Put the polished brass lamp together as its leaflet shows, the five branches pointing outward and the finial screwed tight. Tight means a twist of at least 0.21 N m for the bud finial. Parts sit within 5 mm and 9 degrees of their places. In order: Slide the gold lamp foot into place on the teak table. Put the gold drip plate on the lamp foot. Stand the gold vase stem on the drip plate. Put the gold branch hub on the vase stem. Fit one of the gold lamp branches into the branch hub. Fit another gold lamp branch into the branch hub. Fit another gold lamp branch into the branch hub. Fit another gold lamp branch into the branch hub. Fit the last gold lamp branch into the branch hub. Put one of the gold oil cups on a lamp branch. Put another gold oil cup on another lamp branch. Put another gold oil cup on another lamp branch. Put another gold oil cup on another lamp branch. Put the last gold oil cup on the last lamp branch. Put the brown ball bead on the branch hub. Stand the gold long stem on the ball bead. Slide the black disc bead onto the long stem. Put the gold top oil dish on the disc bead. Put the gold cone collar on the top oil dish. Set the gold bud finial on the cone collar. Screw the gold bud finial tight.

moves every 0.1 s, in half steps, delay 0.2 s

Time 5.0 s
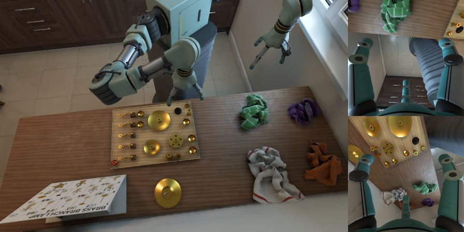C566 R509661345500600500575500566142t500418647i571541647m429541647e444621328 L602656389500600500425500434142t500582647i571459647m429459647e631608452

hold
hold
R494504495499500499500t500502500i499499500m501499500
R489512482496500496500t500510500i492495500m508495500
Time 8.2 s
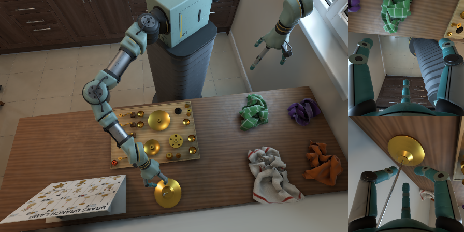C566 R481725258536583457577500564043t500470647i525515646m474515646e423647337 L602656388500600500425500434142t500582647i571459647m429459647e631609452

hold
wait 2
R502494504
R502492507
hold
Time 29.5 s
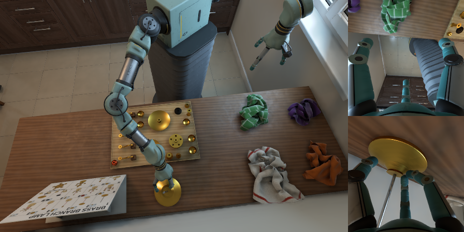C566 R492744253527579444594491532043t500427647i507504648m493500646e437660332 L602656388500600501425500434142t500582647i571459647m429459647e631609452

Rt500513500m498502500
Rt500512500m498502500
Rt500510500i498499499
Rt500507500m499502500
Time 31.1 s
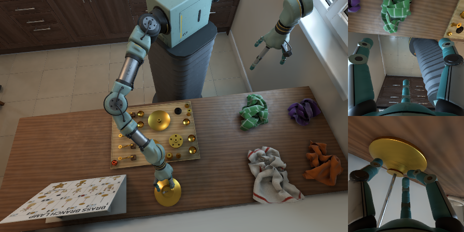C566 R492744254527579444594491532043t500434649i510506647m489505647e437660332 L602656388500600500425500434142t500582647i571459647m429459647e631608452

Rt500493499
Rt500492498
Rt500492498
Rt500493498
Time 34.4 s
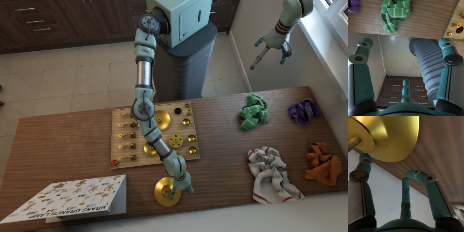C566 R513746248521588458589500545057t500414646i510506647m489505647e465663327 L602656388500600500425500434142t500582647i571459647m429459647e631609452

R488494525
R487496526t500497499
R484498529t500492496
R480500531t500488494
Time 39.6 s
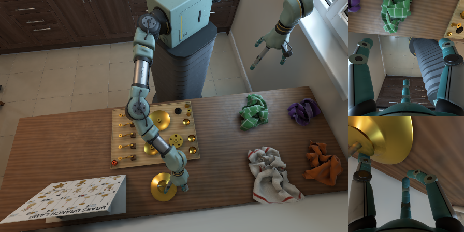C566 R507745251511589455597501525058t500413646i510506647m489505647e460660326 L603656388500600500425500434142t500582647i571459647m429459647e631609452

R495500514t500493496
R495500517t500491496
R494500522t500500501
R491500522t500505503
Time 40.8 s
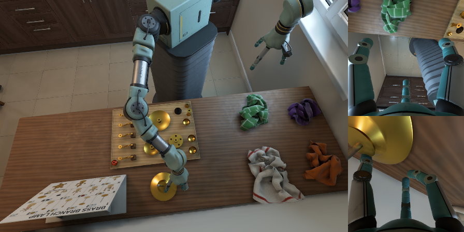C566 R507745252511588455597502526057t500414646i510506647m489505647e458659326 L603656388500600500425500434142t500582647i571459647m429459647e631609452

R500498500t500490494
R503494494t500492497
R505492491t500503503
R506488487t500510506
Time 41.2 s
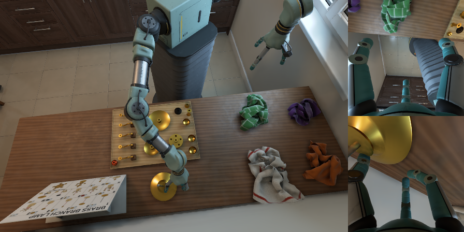C566 R508746252511589455597501525059t500411643i510506647m489505647e460660326 L602656388500600500425500434142t500582647i571459647m429459647e631609452

R514482488
R523470499t500501501
R528456520t500496498e508468491
R521444546t500495498
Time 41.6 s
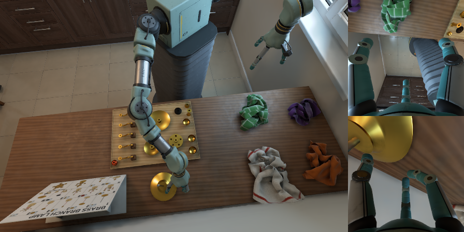C566 R509744250510589456598500522053t500419648i510506647m489505647e464660326 L602656388500600500425500434142t500582647i571459647m429459647e631609452

R505436572500498500500
R489434598501494501500t500499499
R476438613503486503500
R465450616507472504500
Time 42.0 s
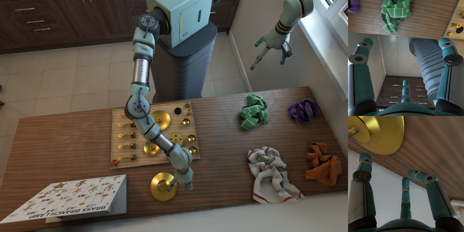C566 R512736256510589455597500522057t500414646i510506647m489505647e455651325 L603656388500600500425500434142t500582647i571459647m429459647e631608452

R460466612510462507500
R458478603513454506500
R461488594513452506500
R459492590512450505500
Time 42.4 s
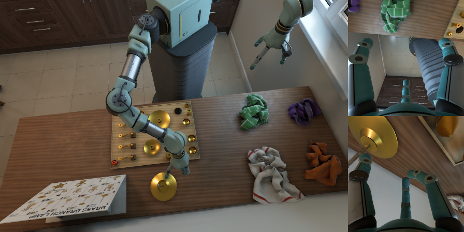C566 R507729274514591460593502536057t500414645i510506647m489505647e440645328 L602656388500600500425500434142t500582647i571459647m429459647e631609452

R460492588510450504500
R460492588510450501500
R460492588508450500500
R459492587507450498500
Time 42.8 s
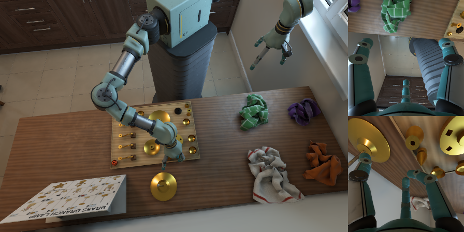C566 R500728289521593471580501561057t500414645i510506647m489505647e428643333 L602656388500600500425500434142t500582647i571459647m429459647e631609452

R459492587506450497500
R460492586504450496500
R462492587504450496500
R462492587503450494500
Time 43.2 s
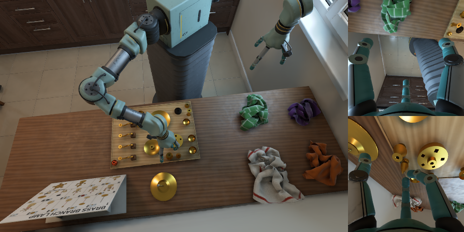C566 R494727303529594481560498580057t500414645i510506647m489505647e416642340 L602656388500600500425500434142t500582647i571459647m429459647e631609452

R462492587504450493500
R459494587502452491500
R459494587501452490500
R459494587499452489500
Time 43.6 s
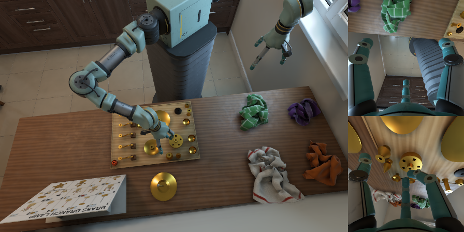C566 R488726317536593492535495593057t500414645i510506647m489505647e407641348 L602656388500600500425500434142t500582647i571459647m429459647e631609452

R462492587499452486500e453498555
R462492587498452485500e453498558
R462494587498452485500e458504559
R460498586496452483500e462500554
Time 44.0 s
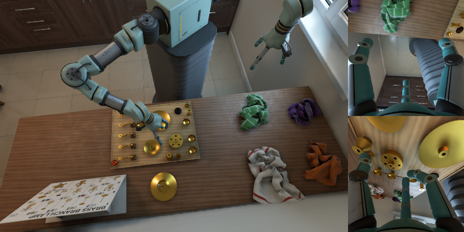C566 R481726330542591502509494599057t500414645i510506647m489505647e398640357 L602656388500600500425500434142t500582647i571459647m429459647e631609452

R462508584495454482500
R463528580495456482500
R468546571495462485500
R477558552497472489500
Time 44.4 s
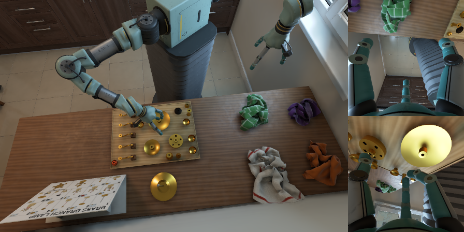C566 R475726344549586512482496598057t500414645i510506647m489505647e392639366 L602656388500600500425500434142t500582647i571459647m429459647e631609452

R485562535497482492500
R491552519e524502462
R496538510
R497520506
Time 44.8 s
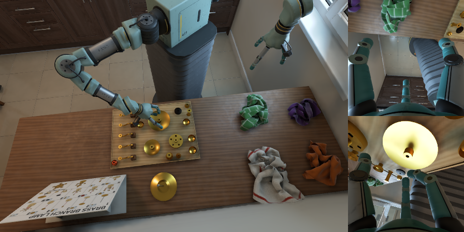C566 R472735352552583518467500594057t500414645i510506647m489505647e393640364 L602656388500600500425500434142t500582647i571459647m429459647e631609452

hold
hold
hold
hold
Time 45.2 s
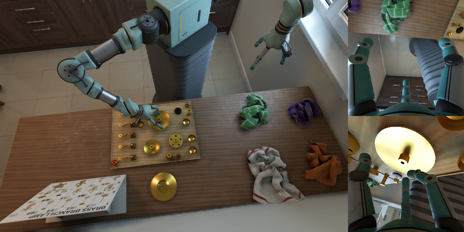C566 R471739353553583518466501594057t500414645i510506647m489505647e395640362 L602656388500600500425500434142t500582647i571459647m429459647e631609452

hold
hold
R501498501
R503498500
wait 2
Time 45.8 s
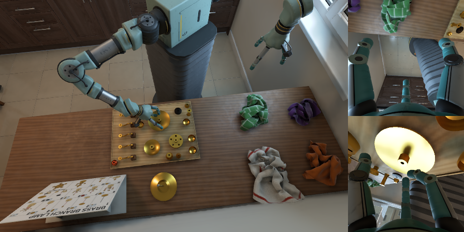C566 R471739353553583518466501594057t500414645i510506647m489505647e395640361 L602656388500600500425500434142t500582647i571459647m429459647e631609452

hold
Rt500503501i499499500m502500500
Rt500508502
Rt500513504
Rt500514504
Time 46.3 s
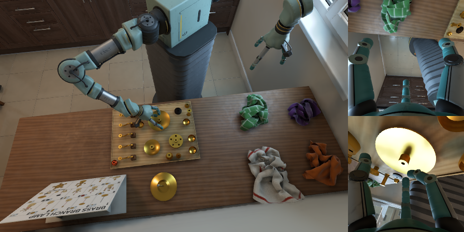C566 R471739352553583518466501594055t500416646i510505647m490505647e395640361 L602656388500600500425500434142t500582647i571459647m429459647e631609452

Rt500513503
Rt500510501
Rt500508500
Rt500508499
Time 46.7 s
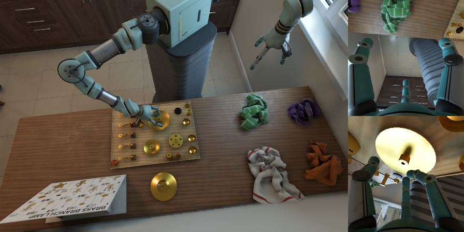C566 R472739352553583518466501594042t500433651i509505647m491505647e395640361 L602656388500600500425500434142t500582647i571459647m429459647e631609452

Rt500508499
Rt500509499
Rt500509498
Rt500509498
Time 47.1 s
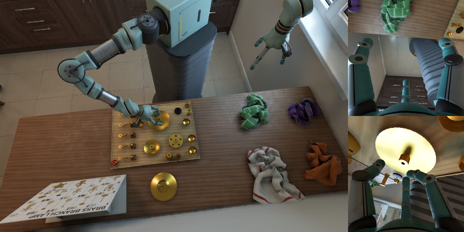C566 R472739352553583518466501594035t500444650i509505647m491505647e395640361 L602656388500600500425500434142t500582647i571459647m429459647e631609452

Rt500507498
hold
R500504503
R499514501
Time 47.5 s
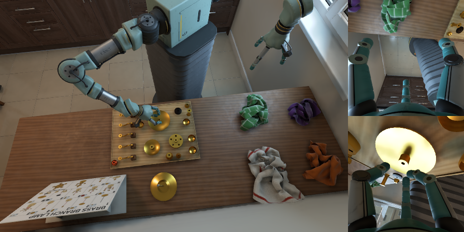C566 R472739352553583518466501594028t500454647i509505647m491505647e395640361 L602656388500600500425500434142t500582647i571459647m429459647e631609452

R497526503
R497536503
R500536500
R501530499
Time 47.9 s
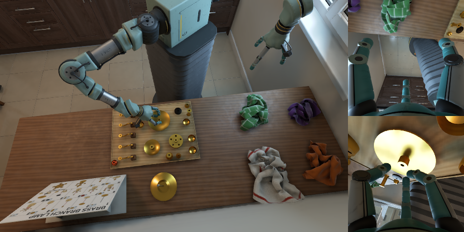C566 R471742352553583518466501594028t500455647i509505647m491505647e397641359 L602656388500600500425500434142t500582647i571459647m429459647e631609452

R501518496
R501508499
R500502500500500500500
hold
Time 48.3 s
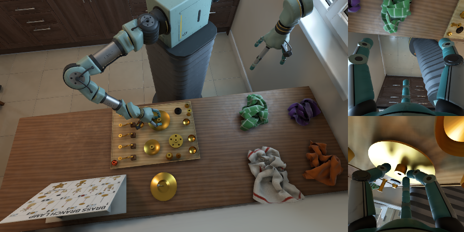C566 R471747352553583518466500594028t500455647i509505647m491505647e400642355 L602656388500600500425500434142t500582647i571459647m429459647e631609452

hold
hold
Rt500505500i496498500m504497500
Ri495497500
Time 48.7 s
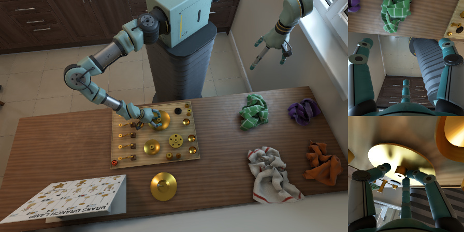C566 R471747352553583519466500594027t500455647i508505647m491505647e400642355 L602656388500600500425500434142t500582647i571459647m429459647e631609452

Rt500506500m505497500
Rt500506499i500500499m500500499
Rt500506500i500500499
Rt500506500
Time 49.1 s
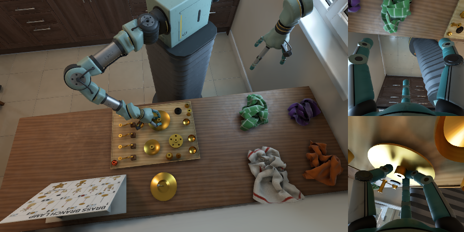C566 R471748352553583519466500594020t500462647i507504648m493504648e400642355 L602656388500600500425500434142t500582647i571459647m429459647e631609452

Rt500505500
Rt500506499
Rt500504499i495496497m505497497
Rt500510497i487491491m513492492
Rt500516494i480487485m520488486
Rt500518493i479487484m521487484
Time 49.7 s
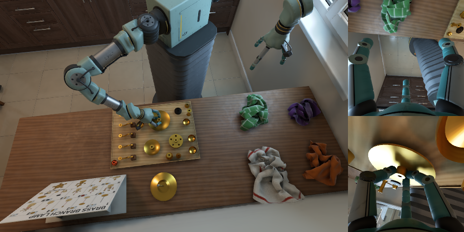C566 R472748352553583519466500594014t500469646i505503646m494504646e400642355 L602656388500600500425500434142t500582647i571459647m429459647e631609452

Rt500518493m521487484
R500492503i479488484
R500482503m521488485
R500470503
R501462501
R501456501
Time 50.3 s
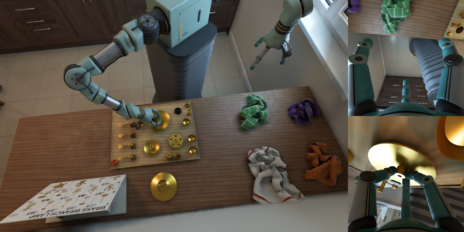C566 R471746352553583519466500594013t500469646i505503646m494504646e399642356 L602656388500600500425500434142t500582647i571459647m429459647e631609452

R500448503500500500500
R499436501
R500420500500502500500
R499404489500506503500
